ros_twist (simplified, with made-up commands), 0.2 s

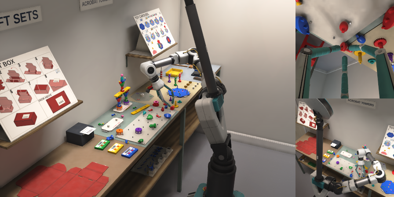R 437 -294 46, -43 -24 -87, 21 -96 17, 25, tips 0 -19 200, 16 9 200, -16 9 200. Camera -228 1682 1002, 35 -84 -40, -92 -39 0

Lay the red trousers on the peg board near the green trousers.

twist: {linear: {x: -0.015, y: -0.008, z: -0.032}, angular: {x: 0.01, y: 0.01, z: 0.04}}
gripper: {position: 0.025}
thumb: {thumb_x: 0.000, thumb_y: 0.000, thumb_z: 0.000}
index: {index_x: 0.000, index_y: 0.000, index_z: 0.000}
middle: {middle_x: 0.000, middle_y: 0.000, middle_z: 0.000}
